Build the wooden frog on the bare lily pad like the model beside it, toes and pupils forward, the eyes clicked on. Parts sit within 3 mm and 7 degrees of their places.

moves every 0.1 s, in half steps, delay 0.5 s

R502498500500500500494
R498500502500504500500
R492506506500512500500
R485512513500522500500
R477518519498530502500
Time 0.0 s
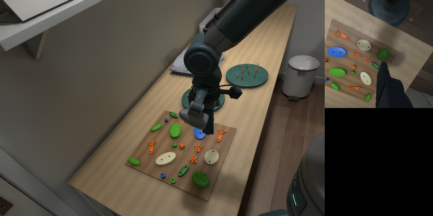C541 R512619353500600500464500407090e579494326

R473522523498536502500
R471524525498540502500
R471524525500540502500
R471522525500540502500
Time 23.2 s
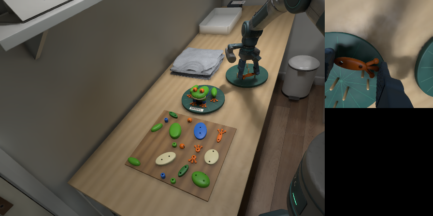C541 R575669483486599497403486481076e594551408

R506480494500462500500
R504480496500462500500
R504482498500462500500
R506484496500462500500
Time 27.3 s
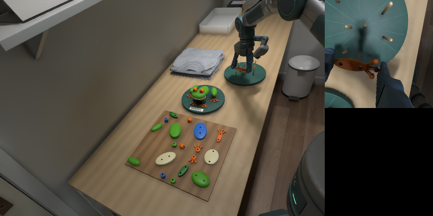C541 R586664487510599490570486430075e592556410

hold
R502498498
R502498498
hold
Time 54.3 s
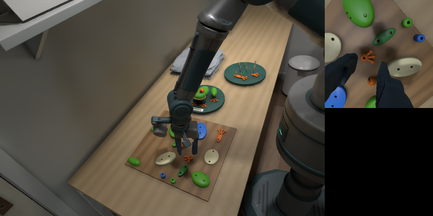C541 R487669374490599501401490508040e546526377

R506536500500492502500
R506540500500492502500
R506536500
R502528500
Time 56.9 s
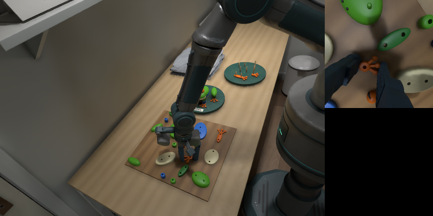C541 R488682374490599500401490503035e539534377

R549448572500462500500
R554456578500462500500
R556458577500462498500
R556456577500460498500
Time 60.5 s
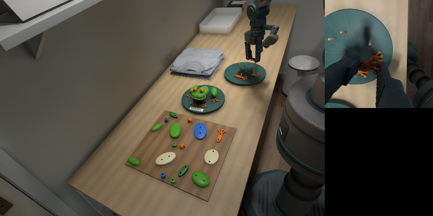C541 R601657499506599491563489423035e608516449

hold
hold
hold
hold
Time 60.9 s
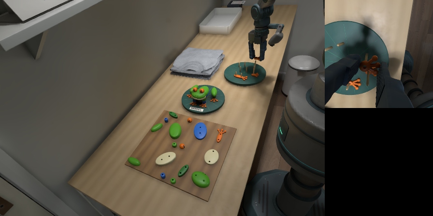C541 R607660504507599492572489431035e612520454

R500498496
R500498494
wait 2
R500496498
hold
R500500498
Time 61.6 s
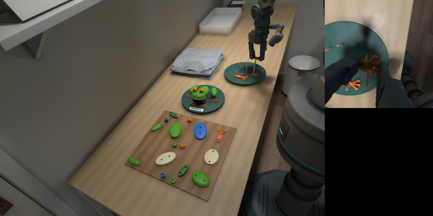C541 R607660504507599493572490431035e612520454

R500504498
R500508498
R502508498
R502510496502502500500
R502510496
R500508496
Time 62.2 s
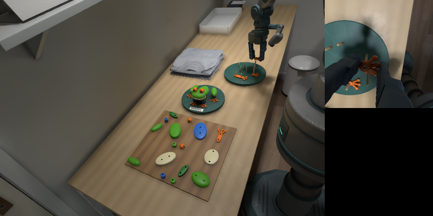C541 R607661503507599493572490431035e612520454

R500508498
R502508498
R502508498
R502508498
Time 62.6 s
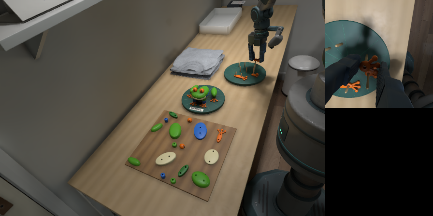C541 R607663503507599493571490430035e611521455

R500508498
R500510498
R500510498
R502508498
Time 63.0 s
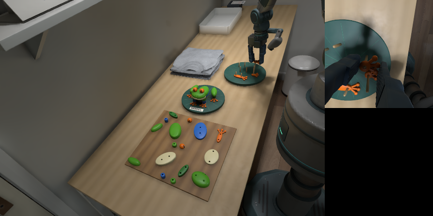C541 R607665503507599493571490430035e611522456

R502508498
R502508496
R500508496
R500508498
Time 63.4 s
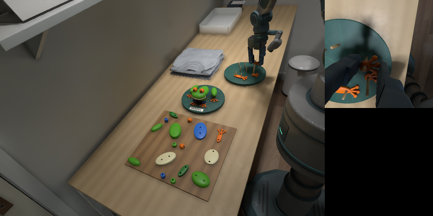C541 R607668503508599493571490430035e611524458

R500508498
R502508498
R502508498
R502510498
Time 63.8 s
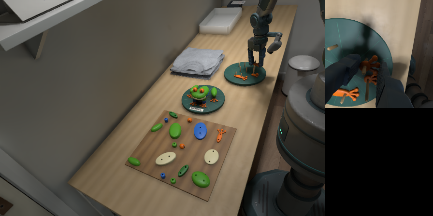C541 R607670503507599493571490430035e611525459

R502510498
R502508496
R500508496
R500508496
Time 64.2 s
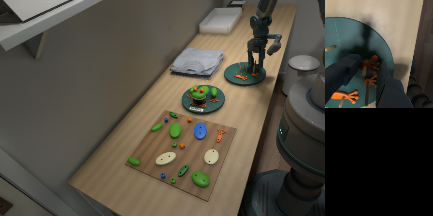C541 R607672503507599493571490430035e610527460

R500508498
R502508498
R502510498
R502510498
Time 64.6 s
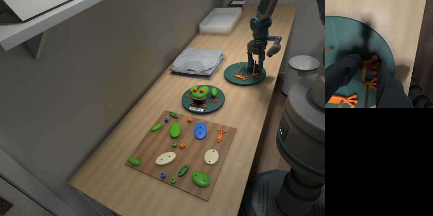C541 R607675503507599493571490430035e610528461

R500508498
R500506498
hold
hold
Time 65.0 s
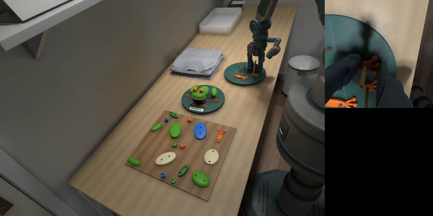C541 R607677503507599493571490430035e610530463

R500498498
hold
hold
hold
hold
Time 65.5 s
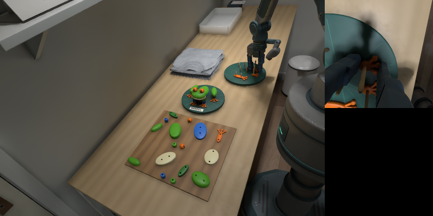C541 R607679503507600493571490430035e610531464

hold
hold
hold
R500498498500500500510
R500498498500500500505
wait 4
R502498498
R504494496
R504478496
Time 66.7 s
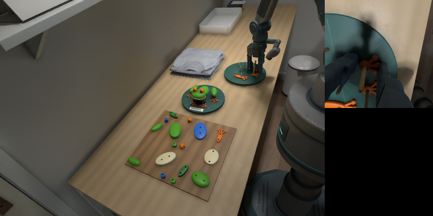C541 R607679503507600493571490430040e610531464

R504456496
R502432496500494500500
R496416494500484500500
R479416481500474500500
R462430464500466500500
R446454448498462500500
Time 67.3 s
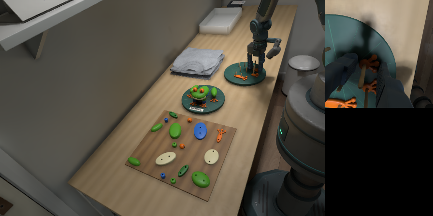C541 R607676503507600493571490430040e610530463

R437472441498462498500
R435482437498464498500
R435482435500464500500
R435482435500462500500
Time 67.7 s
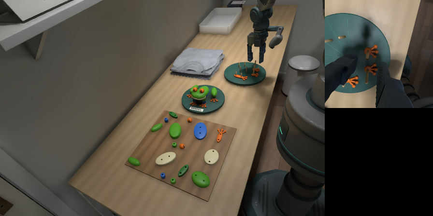C541 R604660501508600495580490440040e610519453

R437482433498462500500
R437484431498464500500
R439486431498464500500
R441488429498462500500
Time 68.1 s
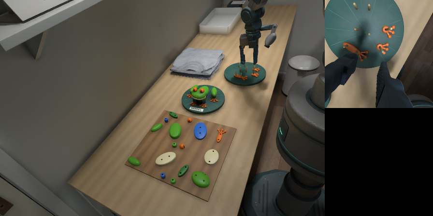C541 R591655489511599497593489464040e603512443

R441488429500462502500
R442492427500464502500
R444494425498464500500
R446498422498462500500
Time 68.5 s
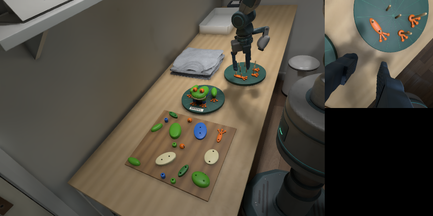C541 R578652475512599500599488491040e596508433

R448502422500462500500
R450506420500462500500
R452510420498464500500
R454516418498464500500
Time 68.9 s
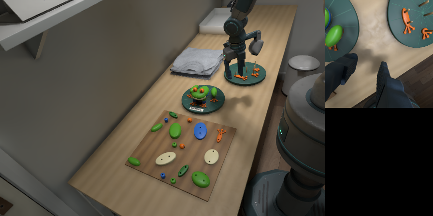C541 R565650460512599503598488518040e589505424

R458520420498462500500
R460526420500462500500
R460530422500464502500
R462536422498464502500
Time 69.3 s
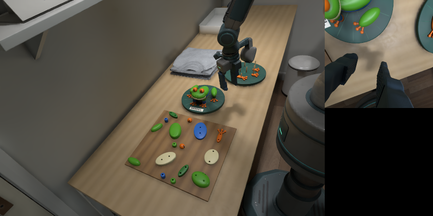C541 R555651446512599506590486541040e583504415

R466540423498464500500
R469542427498464500500
R471540435498466500500
R480532453500474502500
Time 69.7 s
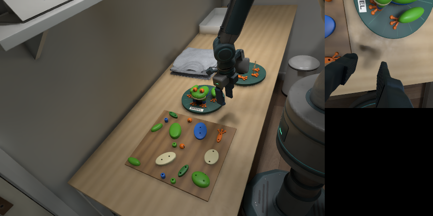C541 R545656428511599510574485566040e574505406

R489524471500484502500
R495512486498492502500
R500506496
hold
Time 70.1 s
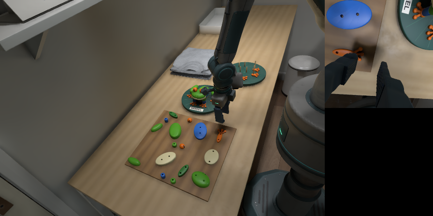C541 R537665412508599512554485583040e563511398

R502498500500500500500
hold
R502498500
R502500500500500500540
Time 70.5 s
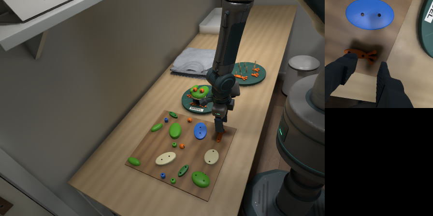C541 R535669406506599513544486588040e557515394

R502512502500500500540
R502524502500500500540
R502532504500500500538
R502534502
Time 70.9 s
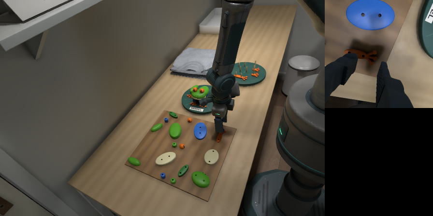C541 R535669406506599513544486588040e557515394

R502532502
R502530500
R502526500
R502522500
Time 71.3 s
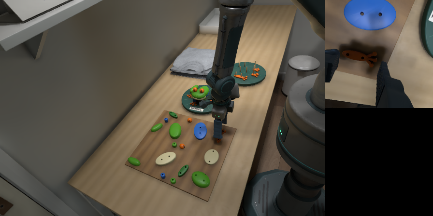C541 R534673407507599513544486588080e555517394

R502512500
hold
hold
hold
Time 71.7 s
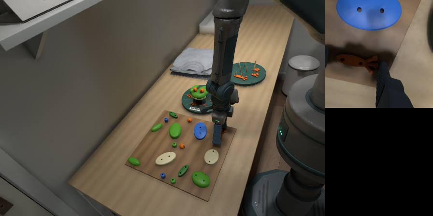C541 R534680407507599513544485588084e549523395

hold
R504500502
R506500504
hold
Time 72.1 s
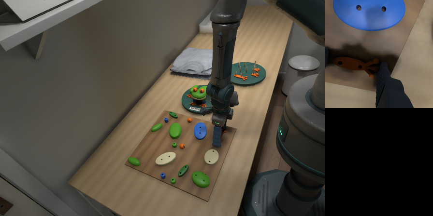C541 R534682407506599513544485588084e547526396

hold
hold
R502500500500500500488
hold
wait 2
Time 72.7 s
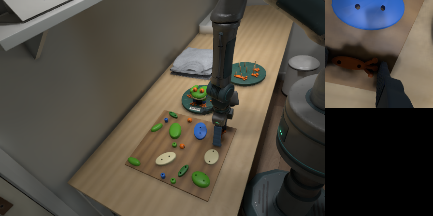C541 R535682407506599513544486588084e547525396

hold
hold
R504480504502500500496
R506456508502502500500
R513432527500512500500
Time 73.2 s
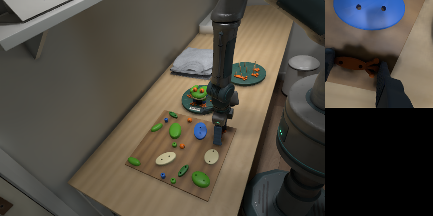C541 R534682407506599512544486589076e547525396

R524424549500520500500
R533426573500526500500
R538434586500528498500
R542442594500530498500
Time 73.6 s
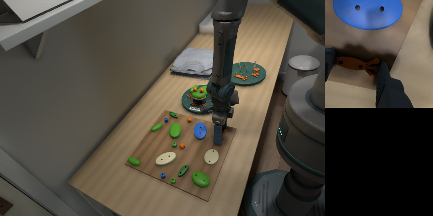C541 R535681408506599513544486589076e548524396

R543448596502530498500
R545456598502532500500
R547462600502532500500
R551468602502532498500
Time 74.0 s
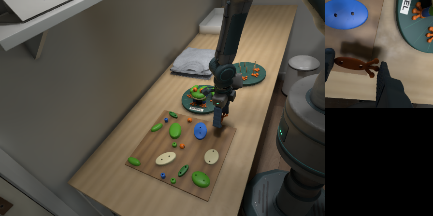C541 R539667417507599512555486582076e562513401

R553474602502532498500
R555482602502532498500
R557488601504532498500
R559494601504530498500
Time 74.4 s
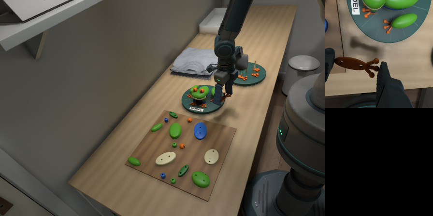C541 R549655439510599509574487566076e575506411

R561498599502528498500
R563504599502528498500
R565506597502526498500
R567510595502526500500
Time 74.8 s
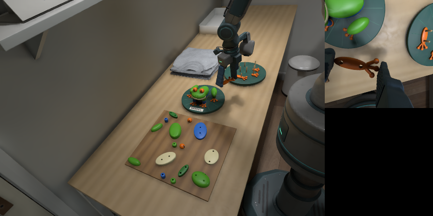C541 R560650460512599506587487548076e585505421

R568512593502524500500
R568514593504526498500
R568516593504528498500
R568518591502528498500
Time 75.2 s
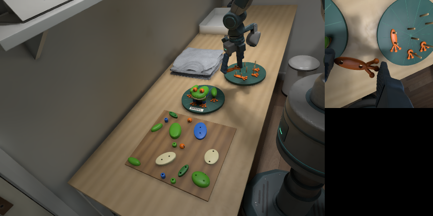C541 R572651481513599503595486528076e591508432

R568524587502528498500
R560542573502528498500
R547560556502526498500
R527560531
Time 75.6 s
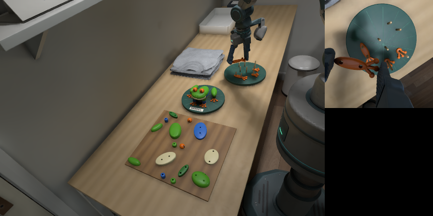C541 R586653501514599501599486510076e598514444

R510546510
R500524498504500500500
R498510496
R500502498
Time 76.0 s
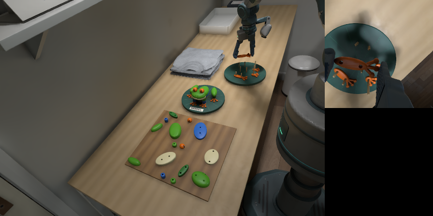C541 R599660518514599498598486490076e605524457

hold
hold
hold
hold
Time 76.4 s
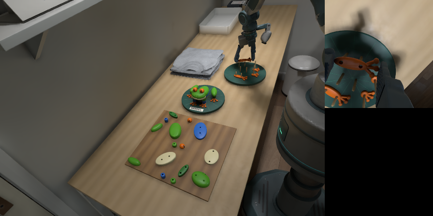C541 R601669521514599498598486486076e606532463

hold
R500496496
hold
R500496496
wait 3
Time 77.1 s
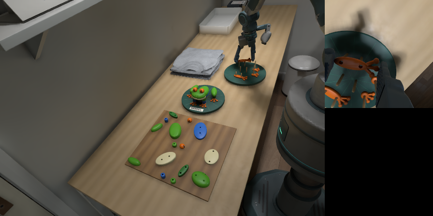C541 R601669521514599498598486486076e606532463

R500500496
R498504496
R498508496
R500508498
R502508498
R502510496
R500512496
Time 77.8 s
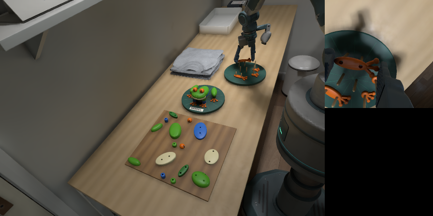C541 R601669520514599498598486486076e605532463

R500510496
R500510496
R500510496
R500508498
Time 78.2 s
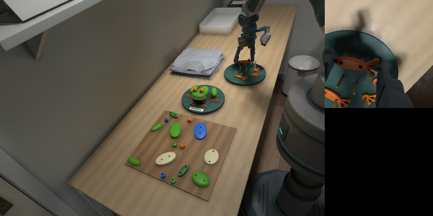C541 R601671520514599499598486486076e605533464

R500510498
R500510498
R500508498
R500508498
